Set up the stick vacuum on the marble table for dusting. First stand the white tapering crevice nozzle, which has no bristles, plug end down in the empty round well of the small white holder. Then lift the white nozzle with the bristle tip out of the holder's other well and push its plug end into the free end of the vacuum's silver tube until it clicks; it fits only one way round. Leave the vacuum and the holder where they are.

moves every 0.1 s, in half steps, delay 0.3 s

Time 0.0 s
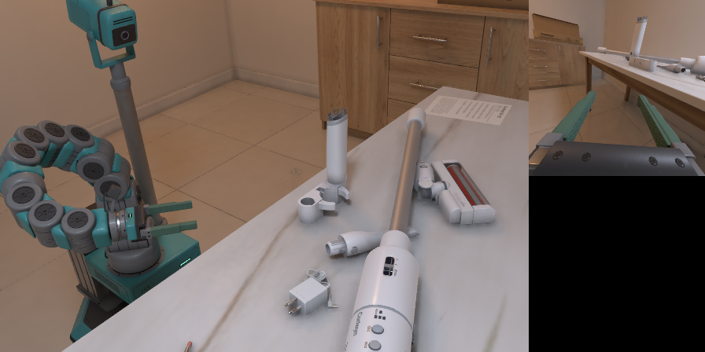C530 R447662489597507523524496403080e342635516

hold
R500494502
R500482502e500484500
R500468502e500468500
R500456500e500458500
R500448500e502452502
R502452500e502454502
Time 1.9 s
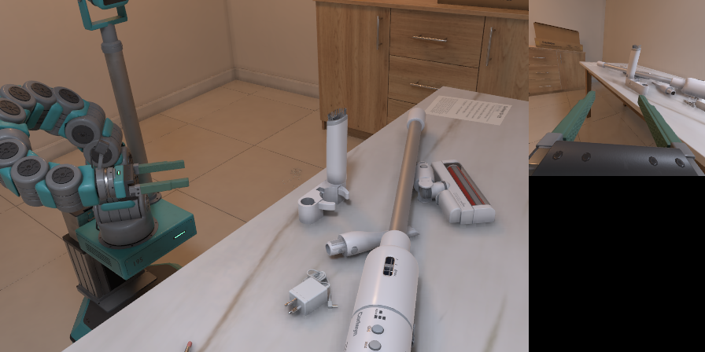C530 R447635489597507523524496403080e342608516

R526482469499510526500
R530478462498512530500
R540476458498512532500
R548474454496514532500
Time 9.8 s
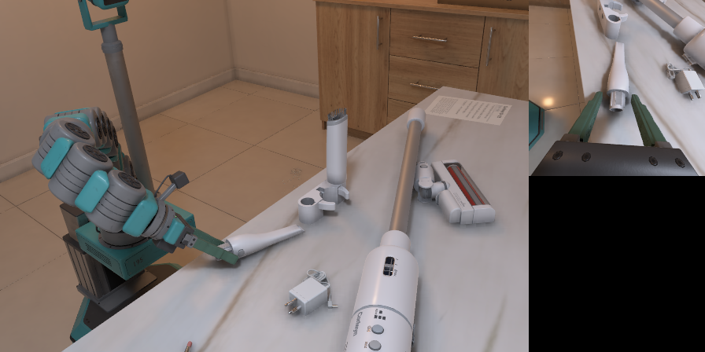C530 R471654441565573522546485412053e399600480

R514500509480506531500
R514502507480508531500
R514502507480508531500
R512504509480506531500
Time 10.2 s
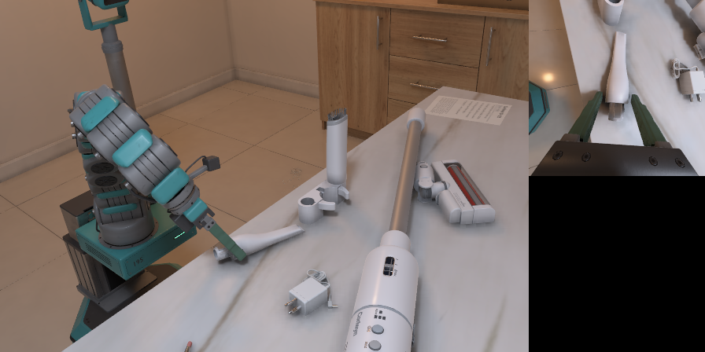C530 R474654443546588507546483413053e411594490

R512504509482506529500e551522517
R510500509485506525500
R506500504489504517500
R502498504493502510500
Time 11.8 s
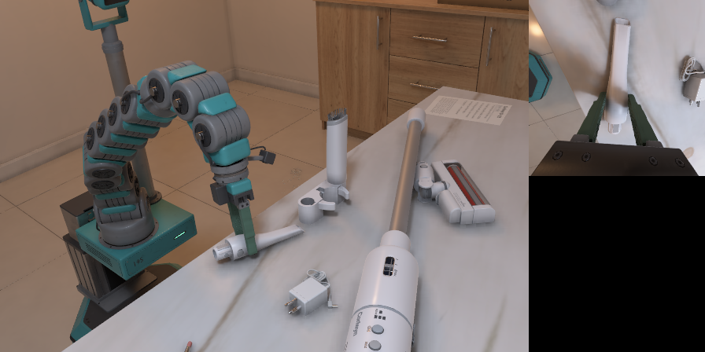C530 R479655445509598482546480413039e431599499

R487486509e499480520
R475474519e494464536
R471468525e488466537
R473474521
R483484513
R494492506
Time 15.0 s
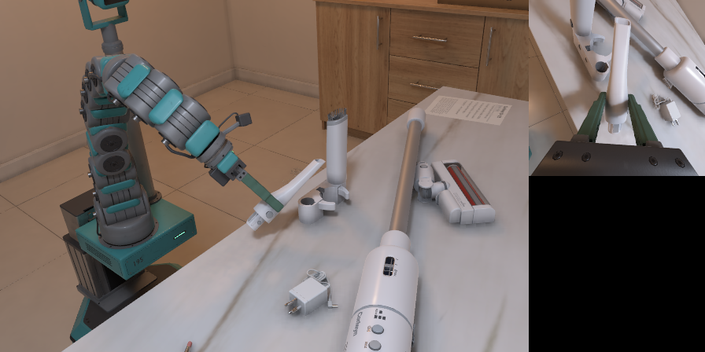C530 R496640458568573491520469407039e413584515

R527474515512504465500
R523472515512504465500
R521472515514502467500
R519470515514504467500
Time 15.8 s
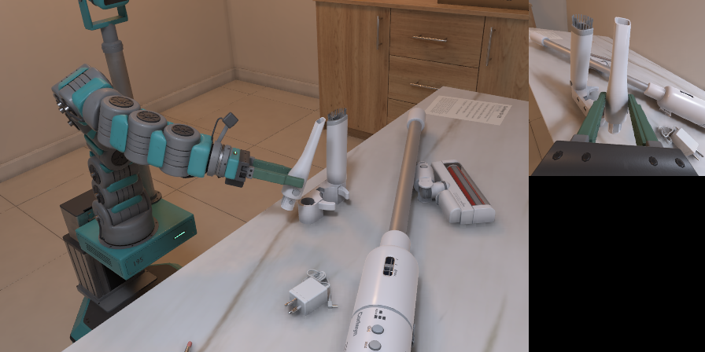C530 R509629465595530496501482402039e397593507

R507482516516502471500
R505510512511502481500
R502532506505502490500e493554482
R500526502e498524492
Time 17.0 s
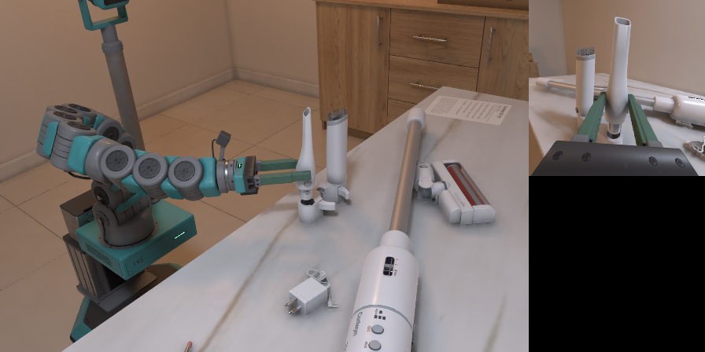C530 R513628470600496495495500400039e387617496

R500520500e504510494
R498520500e502510494
R498522500e502510494
R498522500e502510494
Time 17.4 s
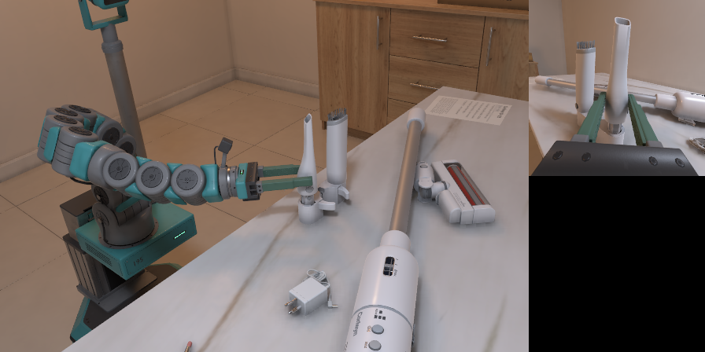C530 R513632470600496495495500400039e388620495

R498520500e504508494
R498512500e504502496
Re504496500
hold
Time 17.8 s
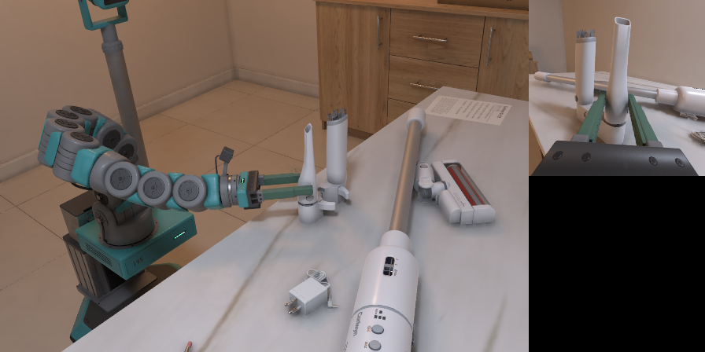C530 R513637470600495495495500400039e388622494

hold
hold
R500500502500500500525
hold
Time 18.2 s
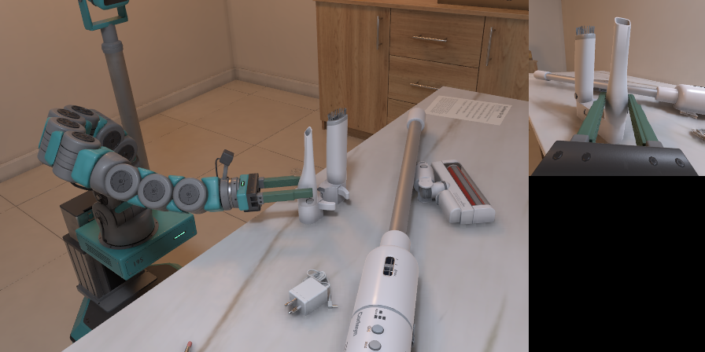C530 R513638470600496494495501400039e389622494

hold
hold
R498498502
hold
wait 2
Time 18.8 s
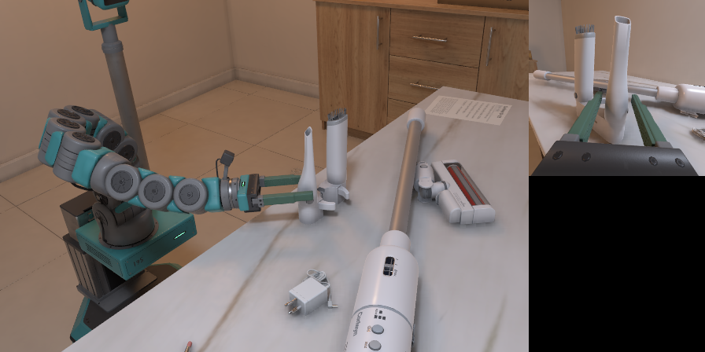C530 R513638470600496494494501400058e389622494

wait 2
R472498503e480490505
R446498503
R439492509502504508500
R447486513503510516500
R473476519507516524500
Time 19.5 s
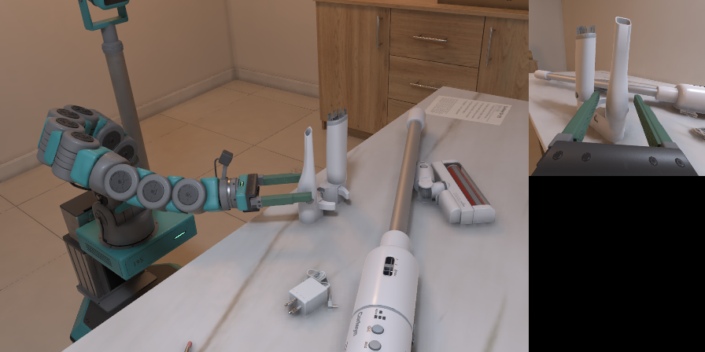C530 R511638470600496494494501400064e387622494

R499474522509520528500
R511472525507524526500
R511474529507528524500
R512476531505528520500
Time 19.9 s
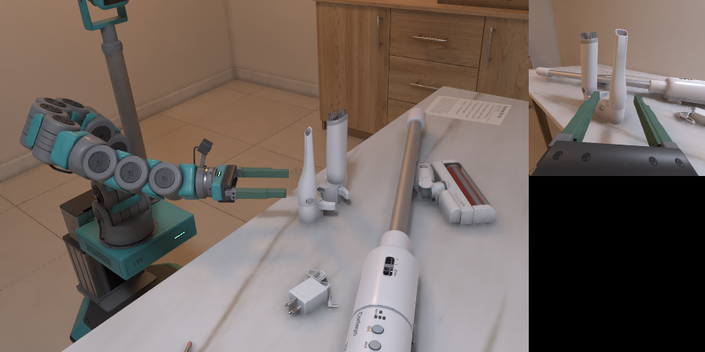C530 R501635473599507487487503401064e378612503

R512480531503528516500e520476539
R514486533505530516500e536470544
R520484539503534514500e553464555
R526490545503536512500e571464562
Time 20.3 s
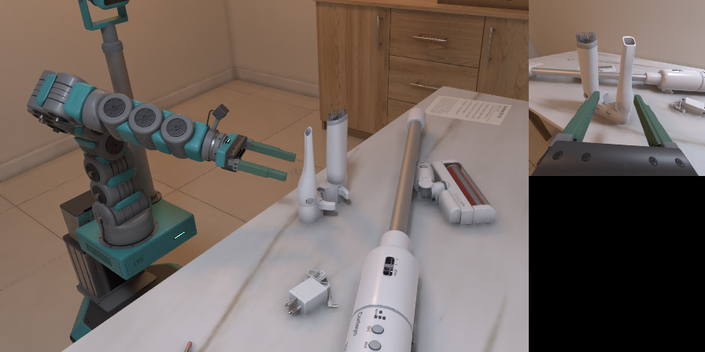C530 R504630478592525469468503405064e383597519

R532492548501538510500
R534494546500538508500
R534498542500540506500
R532502538498540506500
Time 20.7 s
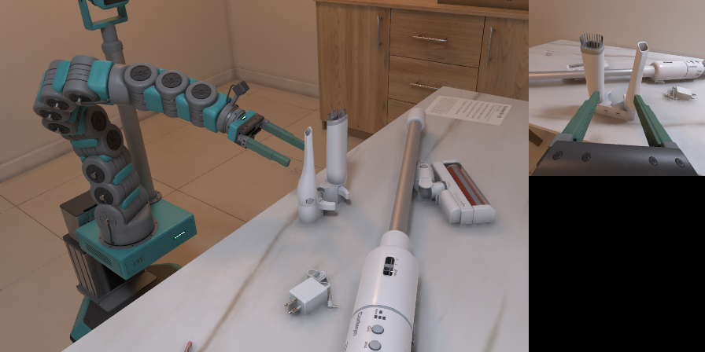C530 R508627486579535450446502416064e393590529

R532504534494538504500
R531508524494538502500
R529510514492538500500
R530510508490538497500
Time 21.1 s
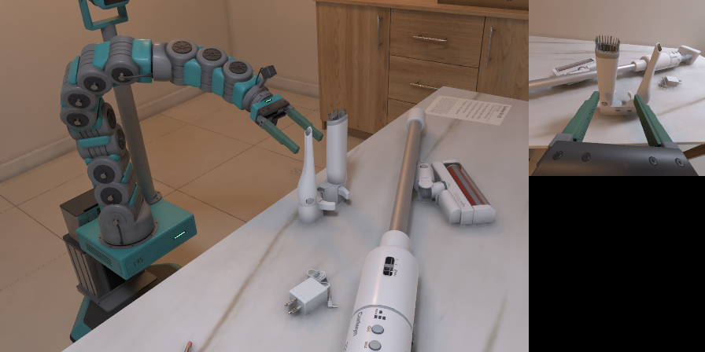C530 R515627495560539430424498435064e414586545

R526512503488536497500
R522514497486536497500
R520516495484536497503
R518514497484536497500
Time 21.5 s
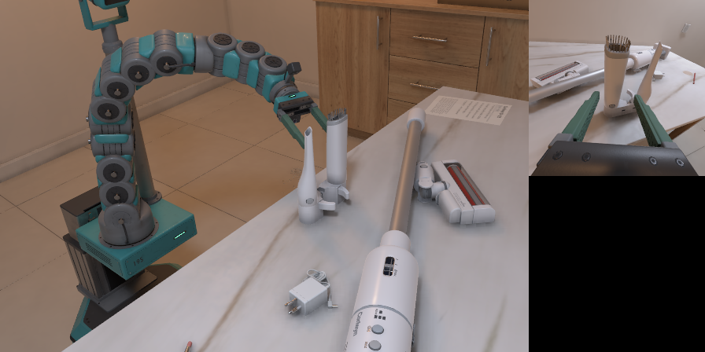C530 R522628499538535414409496458064e436589559

R514516497484536495504
R512520501482534495500
R510520503482532495503
R506520502484528495500
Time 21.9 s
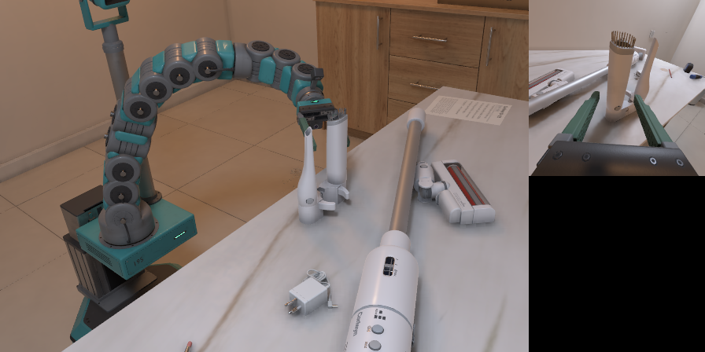C530 R527631498514525404401495485064e458599570

R504514502486522495500
R500506502490514497500
R498502500496506500500
hold
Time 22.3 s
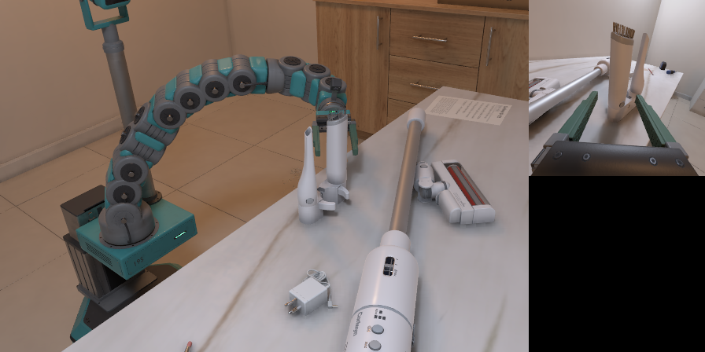C530 R530636499491513401400498509070e477614578

hold
hold
R495500482
R490500461500500500495
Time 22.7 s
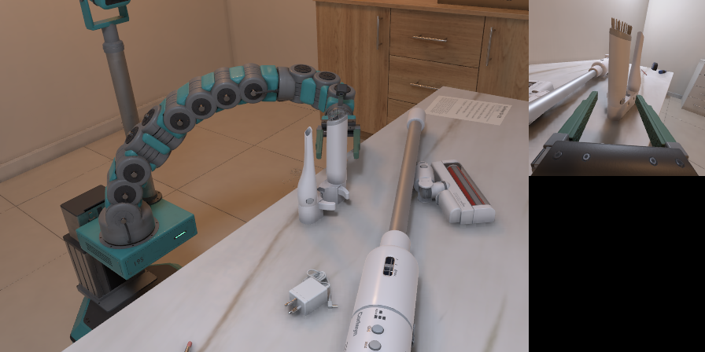C530 R530637499484510402401500516070e482620579

R489502451
R488502455500500500490
R490502459
R492502464
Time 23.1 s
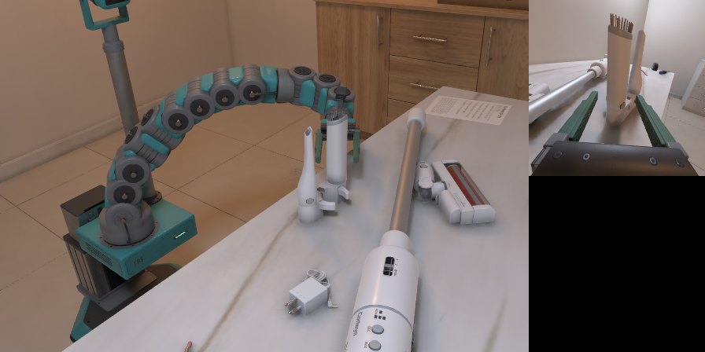C530 R529638493484509402401500516070e482619576

R493502478
hold
hold
R498498500500500500460
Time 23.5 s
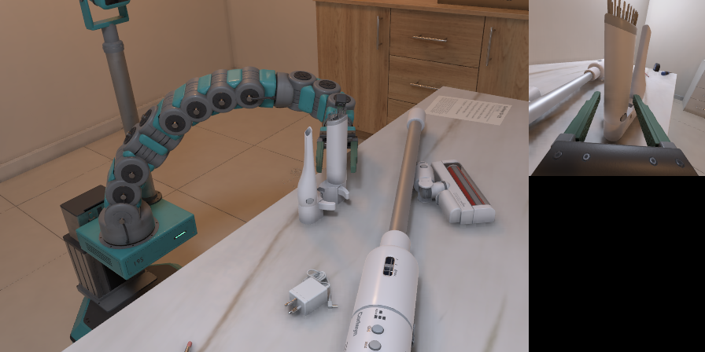C530 R527639485484509402401499516060e481619570

R498498500500500500460
R498498500500500500460
hold
R498498500500500500460
R498498500500500500460
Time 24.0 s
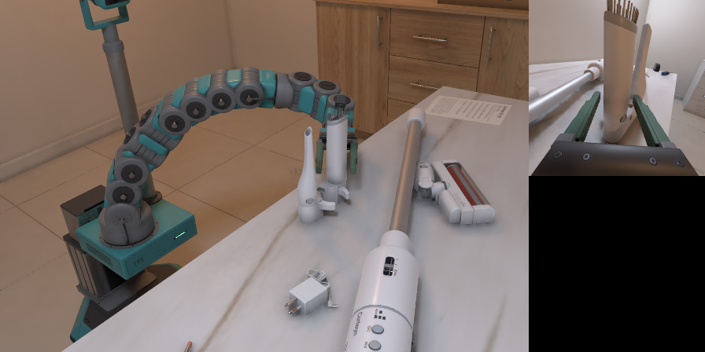C530 R527639485484509402401499516060e481619569

R498498500500500500490
R498498500500500500490
R498498500500500500490
hold
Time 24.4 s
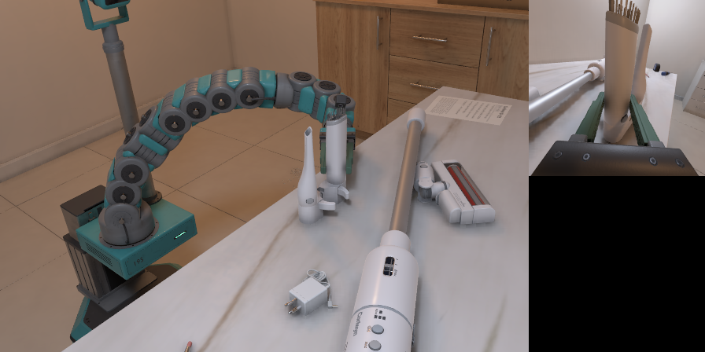C530 R527639485484509402401499516041e481619569

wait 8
R496482500
R496466500
R498458500
R498460500
R498462500
R498464500
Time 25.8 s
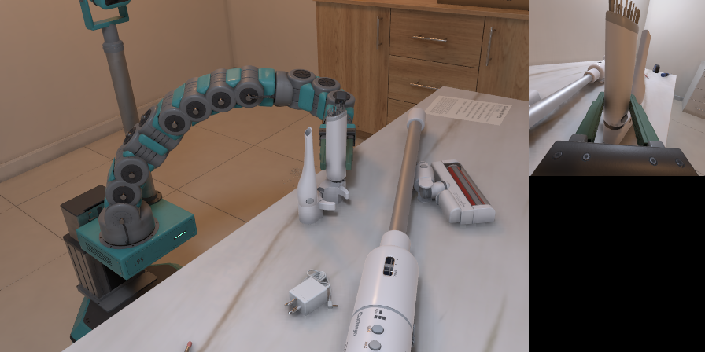C530 R527635484484510402401499516041e480617569

R498478500500500498500
hold
R498498502
hold
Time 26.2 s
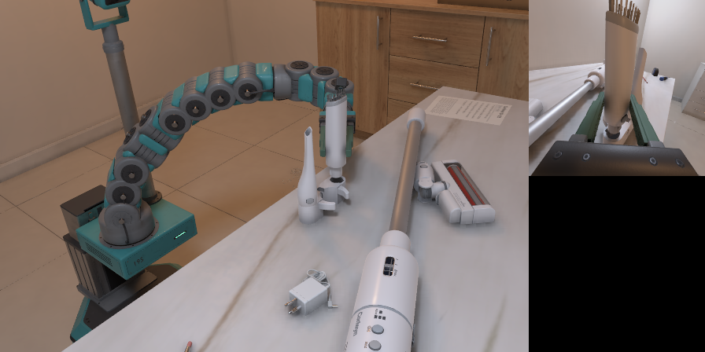C530 R527627484484510402401499516041e480615570

hold
hold
R514496507502492506500
R533494514503484512500
R549494521505478516500
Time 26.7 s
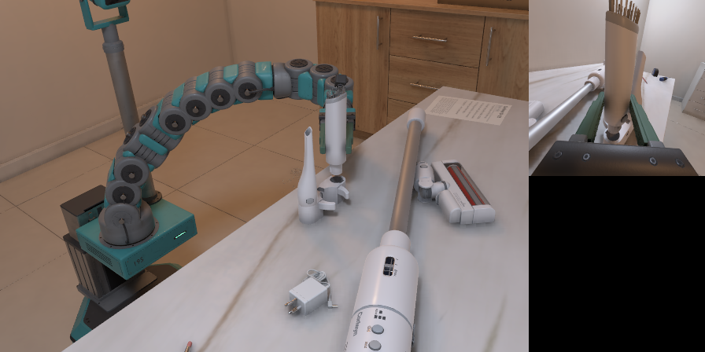C530 R527627485484510402401499516041e480615570

R559494525507472518500
R561492529507470520500
R562492531505470522500
R562496535503470522500
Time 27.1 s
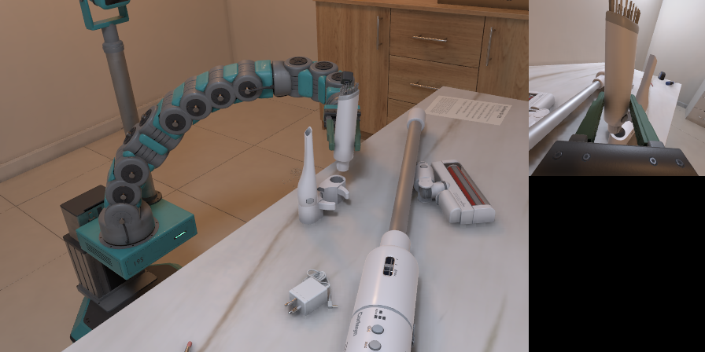C530 R534626487493511401401491506041e480614571

R560496537503470522500
R560494539501470522500
R558494541499472522500
R556494543499470522500
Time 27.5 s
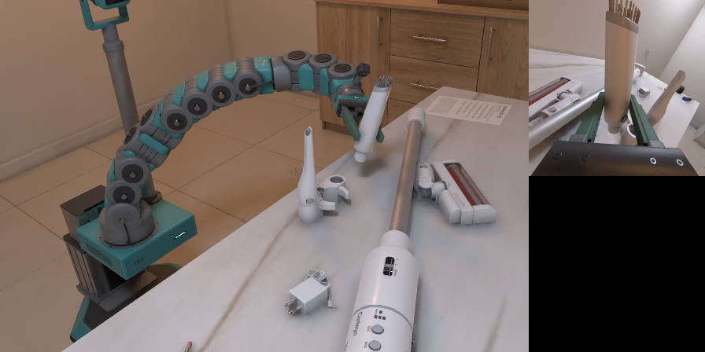C530 R548626494512516402405474484041e479613574

R554494545497470522500
R550494547497472522500
R552498549495472522500
R547496551493472522500
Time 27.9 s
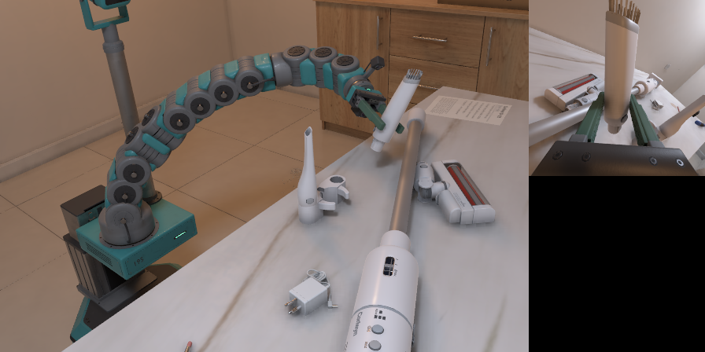C530 R562625503529520407416459465041e480613578

R543496550493470522500
R541496554493470522500
R539498554491472522500
R537500556489472521500
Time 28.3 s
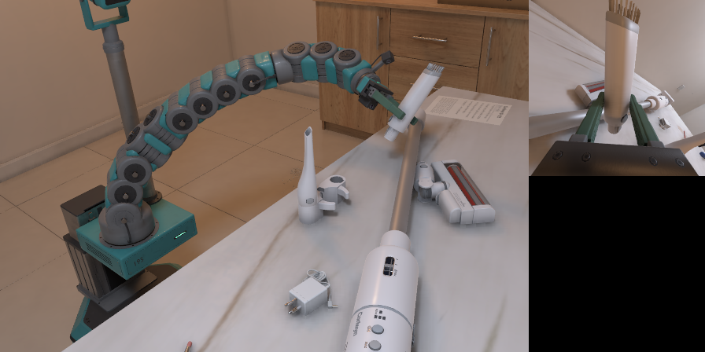C530 R573625514544523413434444451041e481614581

R535500558489472519500
R531498562489472519500
R527498563489472521500
R525498565489472521500
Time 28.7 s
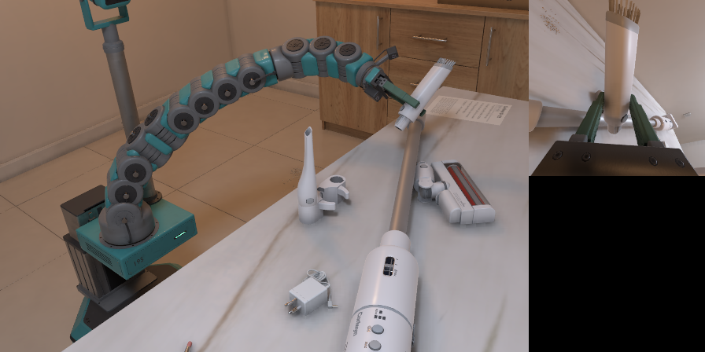C530 R583625526558526423456430443041e481614583

R523498565487472519500
R519500567487474519500
R515502567487474519500
R511504567485474519500
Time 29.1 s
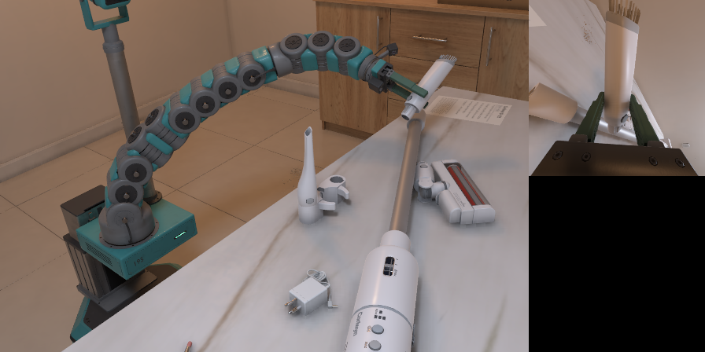C530 R590626540568531434480420443041e481613587

R507508566485474519500
R505514566485476521500
R503518562483476521500
R501524560483476521500
